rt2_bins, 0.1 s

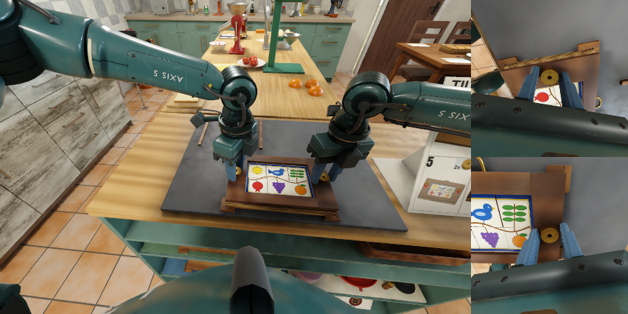R 418 -191 59, 1 0 -100, 21 -98 0, 34. L 425 22 61, 0 0 -100, 90 -44 0, 34. Base. Camera 111 5 404, 72 4 -69, 6 -100 0

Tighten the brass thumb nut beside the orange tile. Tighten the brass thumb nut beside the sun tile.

0 128 128 128 128 128 149 215 128 128 129 128 130 150 217 128 128 128
